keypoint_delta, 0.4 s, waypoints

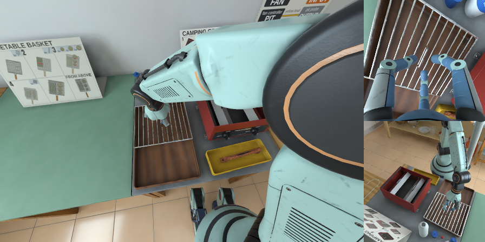R -95 492 336, -3 96 29, 99 0 10, 36, tips 0 -26 147, 22 13 147, -23 13 147. Base. Head 0 57. Camera 576, 0 84 54, 100 0 0

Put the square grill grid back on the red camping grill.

R500527506504500504495500503t500499500i500500500m500501500 B500500500
